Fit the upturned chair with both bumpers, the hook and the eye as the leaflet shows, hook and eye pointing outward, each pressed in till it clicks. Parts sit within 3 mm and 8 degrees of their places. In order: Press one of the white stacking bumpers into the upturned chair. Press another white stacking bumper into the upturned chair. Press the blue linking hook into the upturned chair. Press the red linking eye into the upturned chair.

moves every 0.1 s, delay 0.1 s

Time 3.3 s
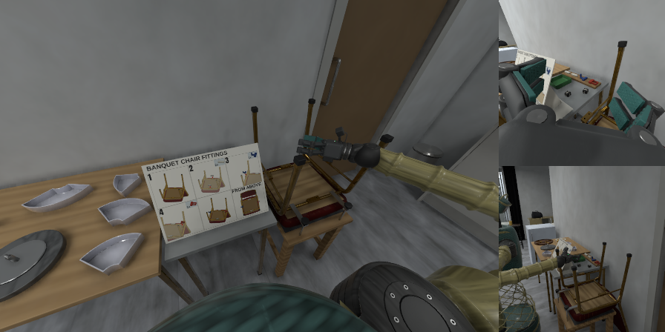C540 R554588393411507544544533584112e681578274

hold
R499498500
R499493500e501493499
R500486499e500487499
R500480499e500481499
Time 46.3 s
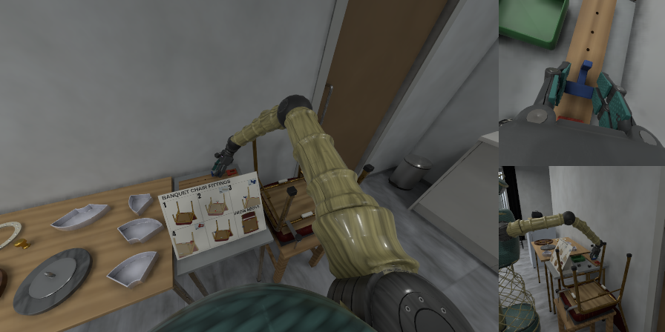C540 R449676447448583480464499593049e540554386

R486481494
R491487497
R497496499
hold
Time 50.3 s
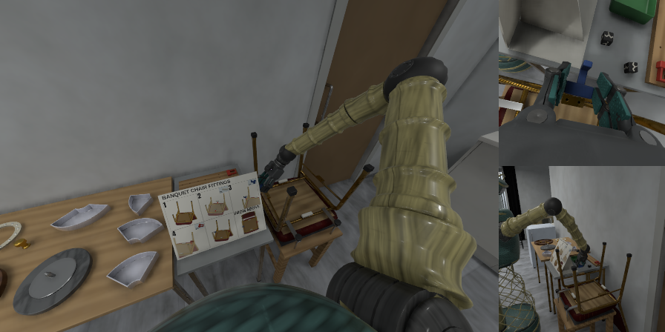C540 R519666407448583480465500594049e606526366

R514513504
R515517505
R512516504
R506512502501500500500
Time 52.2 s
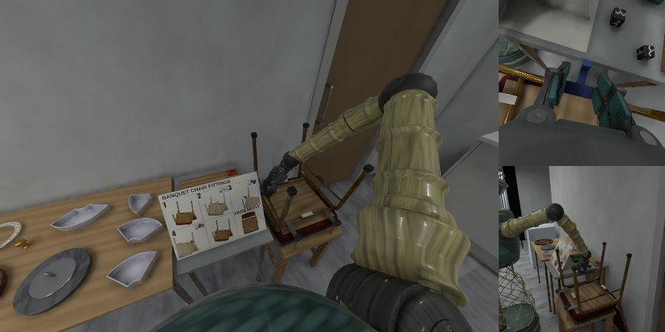C540 R526678409448583481465499594049e609535368

hold
R499501500
R499502499
R500504499
R500504500
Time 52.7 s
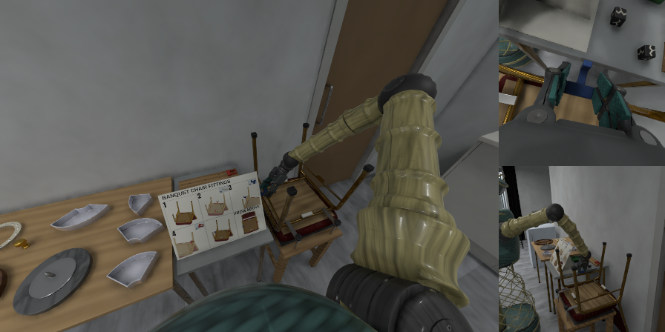C540 R525679409448583481465499594049e609536368

R500505500
R499506499
R500509499
R500511499
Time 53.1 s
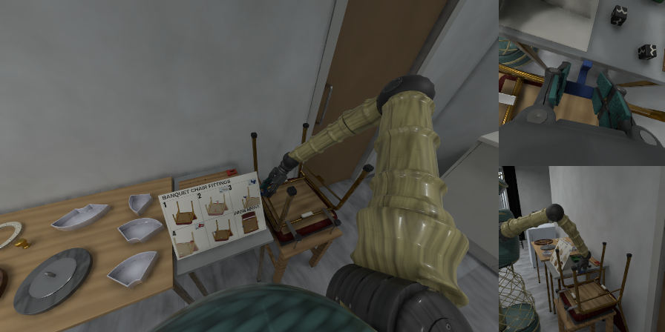C540 R525679410448583481465499594049e608536369

R500513499
R500501501
R500501500
hold
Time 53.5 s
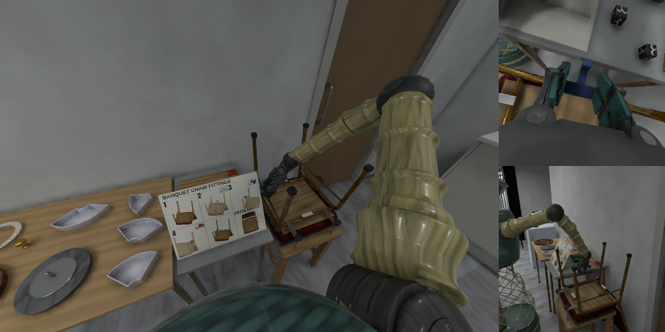C540 R526679409448583481465499594049e609536368

hold
hold
hold
R500498499
R500497499
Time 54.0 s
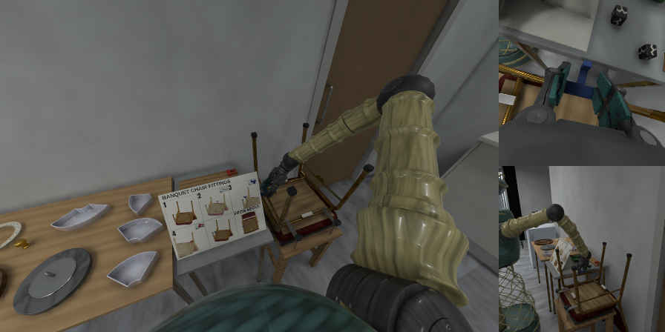C540 R525679409448583481465499594049e608536368

R500496499
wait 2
R500497499500500500517
R500498499
hold
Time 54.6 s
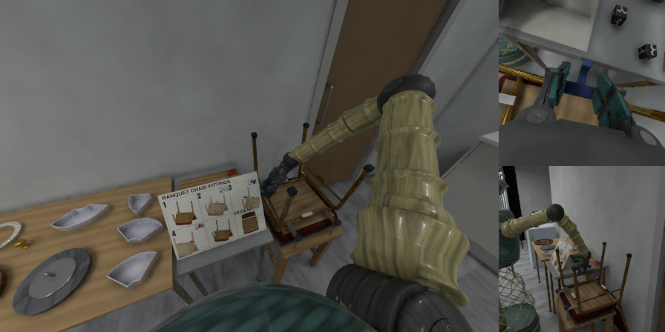C540 R525679409447583481465499594051e609536368

hold
hold
hold
hold
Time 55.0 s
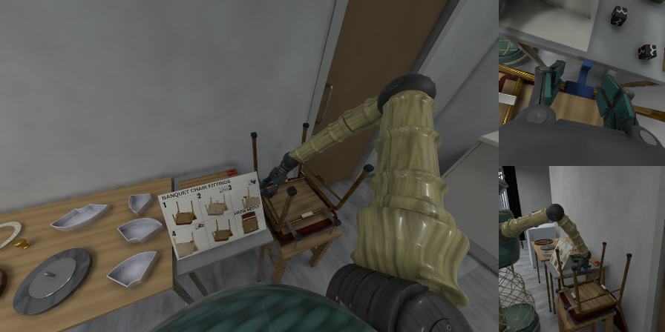C540 R526679409447583481465499594066e609536368

R499488500
R498476501500501500500
R494469504500506501500
R490469507499512502500
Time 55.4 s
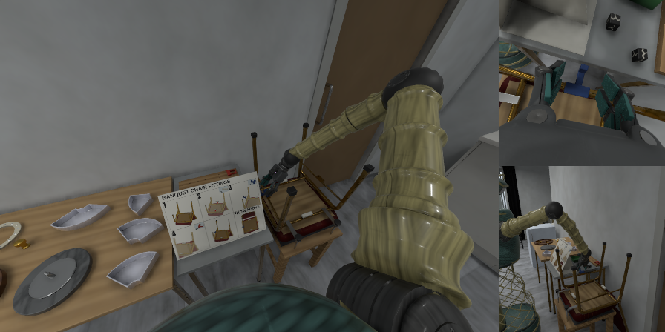C540 R525672409447583482467499594066e609532366

R488476511499516503500
R487484512500518503500
R487489513500518503500
R486490513500518502500
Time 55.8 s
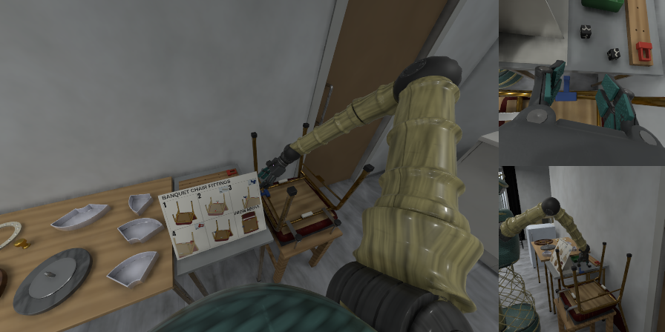C540 R520663414441580495491499600066e611526363

R486492513500519502500
R486493513501519502500
R486493512501519502500
R486493513501518502500
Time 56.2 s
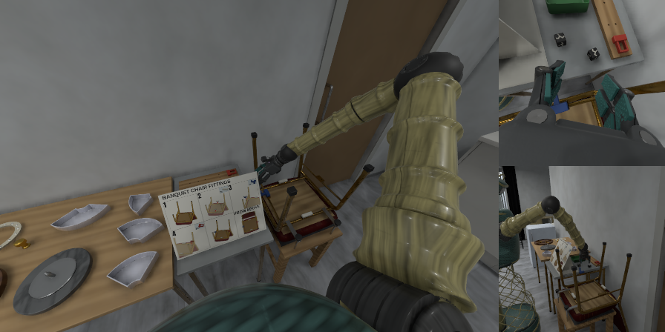C540 R514660420439579512519499598066e610524362

R486493514501518502500
R486493513501519501500
R487492513501519501500
R487492513501518501500
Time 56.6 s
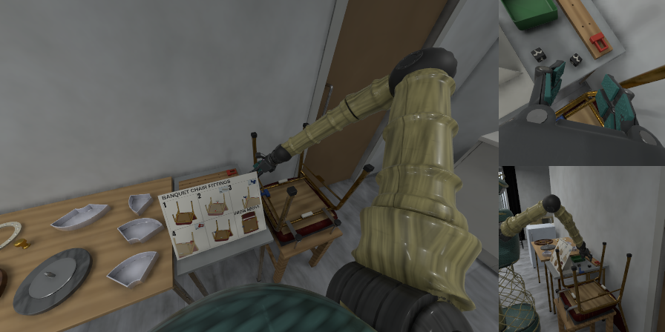C540 R508657426444577529546499589066e606522363

R487493512501518500500
R486493513501519500500e474490507
R486493513501519500500
R486493513501519500500
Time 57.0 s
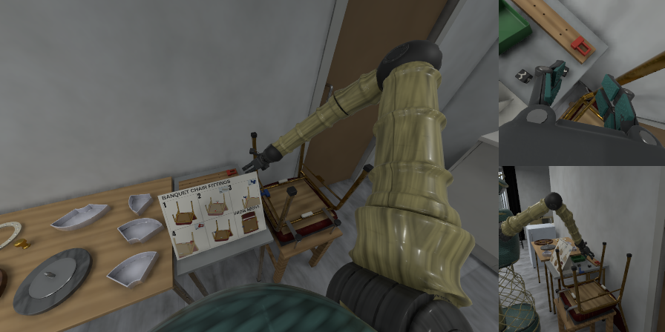C540 R502654432454577544568499573066e597518366

R487494512500519500500
R487495512500519500500
R488496511501518500500
R488496510502518500500
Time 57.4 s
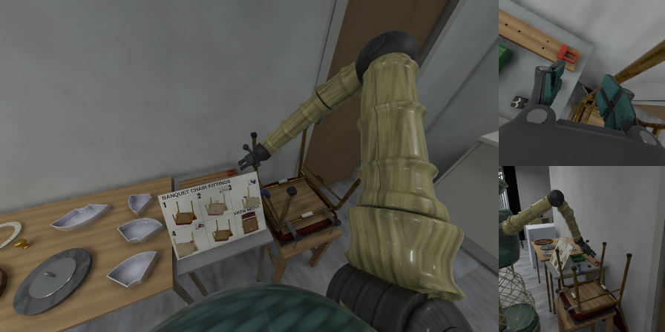C540 R497652437468577556586499551066e584514369

R488497510502519501500
R488499509502519501500e465499507
R488500509502519500500e463499506
R488500508502518500500e464502506
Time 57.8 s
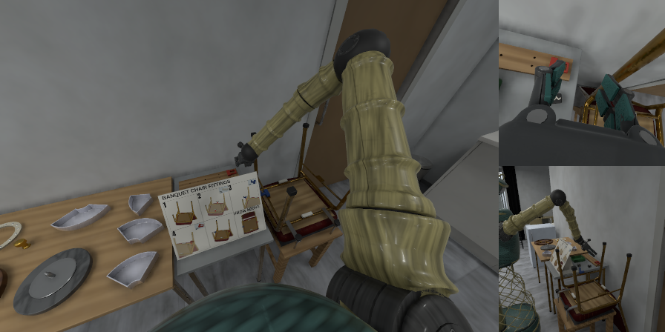C540 R492651442484575564597500525066e570514371

R489502507502518500500
R489501508503519500500
R489503507503518500500
R488503506503518500500
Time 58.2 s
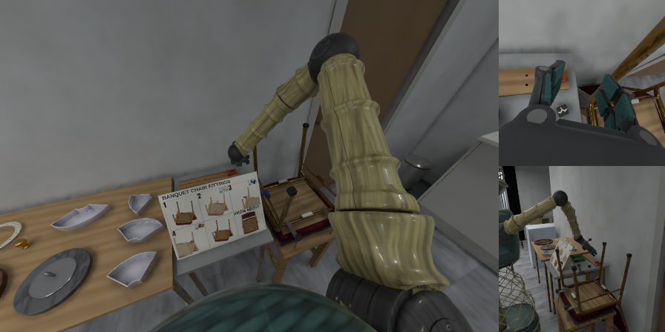C540 R487652445502573569600500497066e555515374

R489504505503519499500
R489503506503519499500
R489504506503518499500
R489504505503518499500e466513502
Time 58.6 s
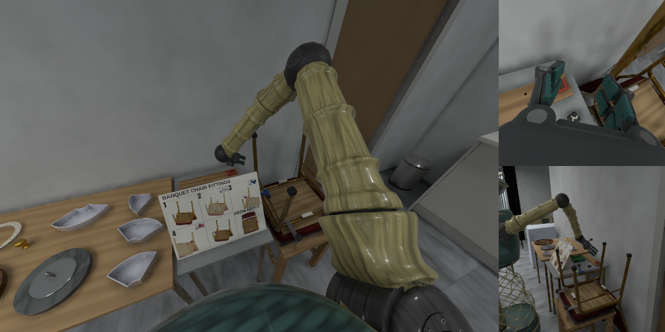C540 R483654448522570568595500469066e541520376

R489505504502518499500e465516502
R488505504502518499500
R488504504503519499500
R488505504502519498500
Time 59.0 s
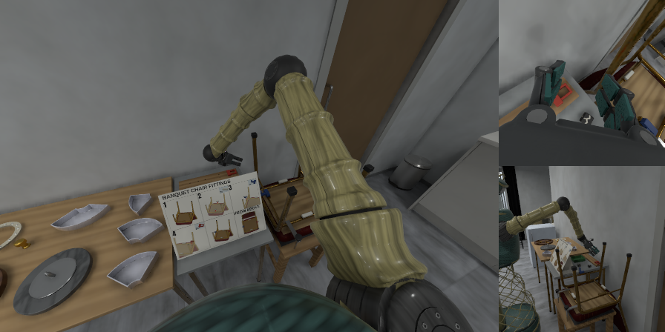C540 R478656450541567561583500444066e527527377

R489506504502518498500
R488506504502518498500
R488506504502518498500
R489507504501518498500
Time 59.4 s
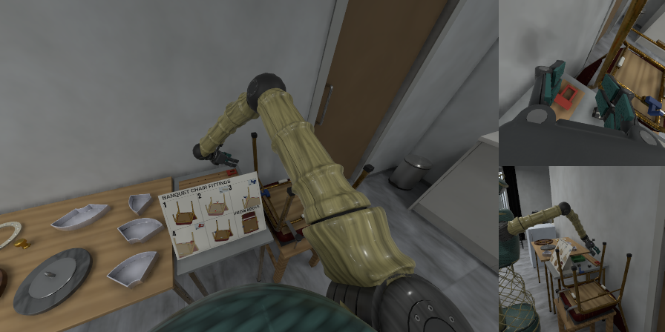C540 R473659452559565549564500423066e515537377

R488510504501518498500
R489513503501517498500
R491518502501513498500
R494520501501509499500
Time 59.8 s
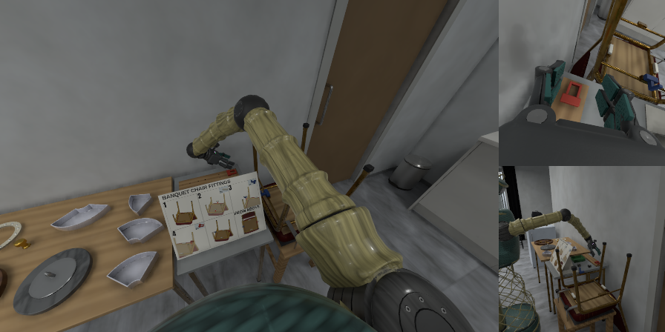C540 R468664453571562532542499409066e505552377

R497513500501505500500
R499504500
hold
hold
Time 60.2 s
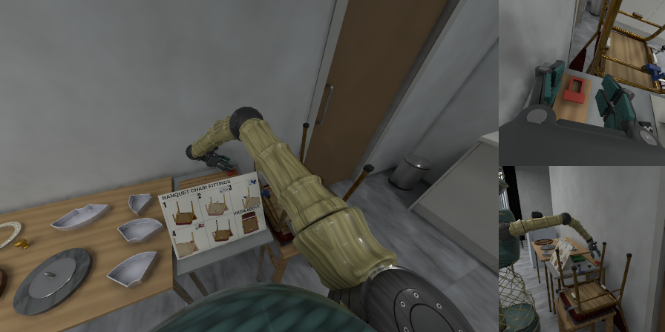C540 R467668453573562528536500407066e500561377

R500508501
R501516501501499499500
R501520500
R500519500
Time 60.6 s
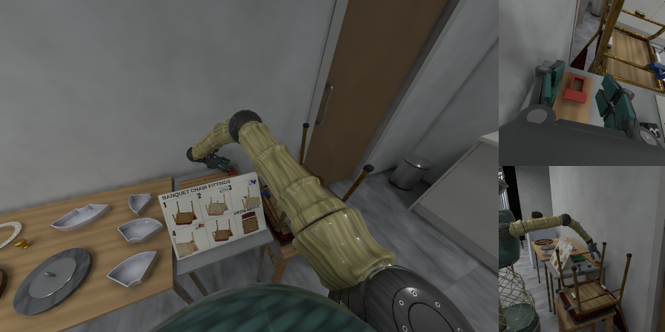C540 R467673454574561529536500407066e499564377

R500516500
R501513500
R500509500
R500505500
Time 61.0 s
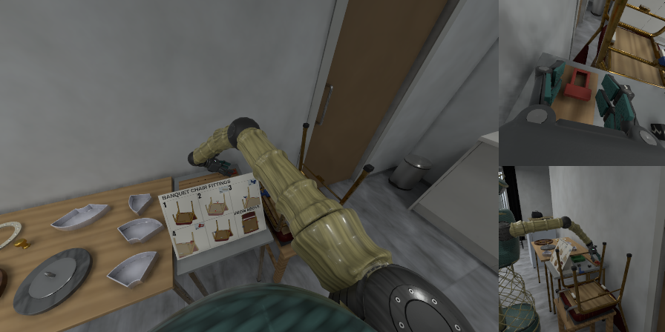C540 R467679454574561529536500407066e498570377

R500503500
R500501500
hold
R500499500500500500473
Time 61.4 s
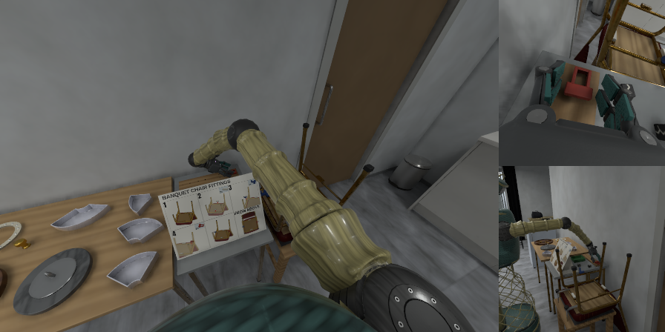C540 R467681454574561529536500407066e498571377

hold
hold
hold
hold
